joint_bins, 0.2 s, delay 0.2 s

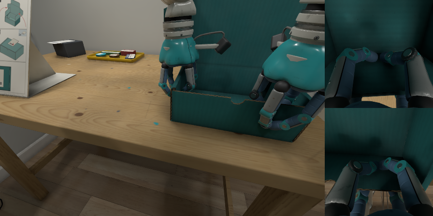R joints 75 47 -73 120 -103 87 46, 381 -137 43, 6 1 -100, -75 -66 -5, 0, tips 0 -6 121, 7 0 121, 0 8 123, -7 0 122. L joints 93 27 -90 80 -82 69 -72, 482 22 32, -1 -9 -100, -79 -61 6, 13, tips 0 12 118, 12 0 117, 0 -15 117, -15 0 118. Torso joints 362. Base. Head 9 33. Camera 164 15 192, 83 13 -55, 16 -99 0

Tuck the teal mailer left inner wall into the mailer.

128 128 128 128 128 128 128 0 128 128 128 128 128 128 128 128 128 128 128 128 128 128 128 128 128 128 128 0 128 127 127 127 128 127 128 130 127 130 128 127 128 128 128 128 128 128
